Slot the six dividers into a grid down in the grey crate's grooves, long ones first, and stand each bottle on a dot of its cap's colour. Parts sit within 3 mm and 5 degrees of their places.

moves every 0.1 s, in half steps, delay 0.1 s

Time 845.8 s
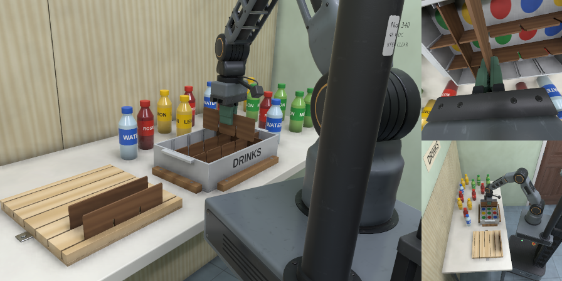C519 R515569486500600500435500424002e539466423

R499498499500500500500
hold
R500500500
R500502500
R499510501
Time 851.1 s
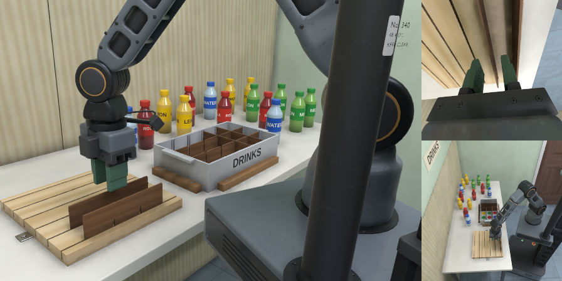C519 R456577405500600500576500434032e512465390

hold
R500522500501500501484
R500546500
R500554500
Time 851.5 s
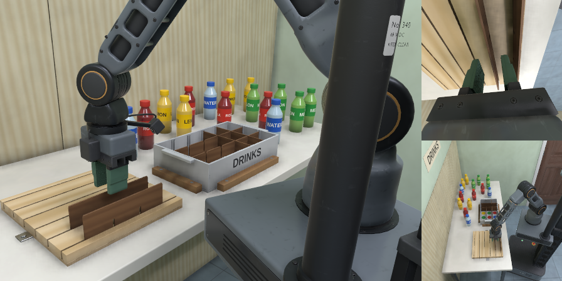C519 R456580405500600501575501434032e511465390

R500546500
R500528500
hold
hold
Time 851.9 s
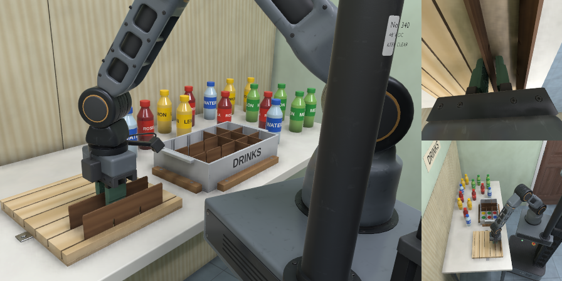C519 R456588405500600500575500434016e506470392

R500500500500500500484
R500500500
hold
hold
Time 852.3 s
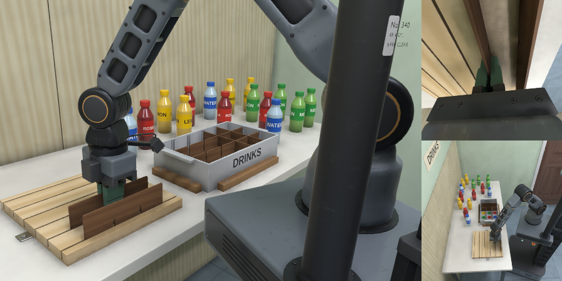C519 R456588405500600500576500434003e506470392

R500496500
R500474500
R503450503
R512442516500510500500
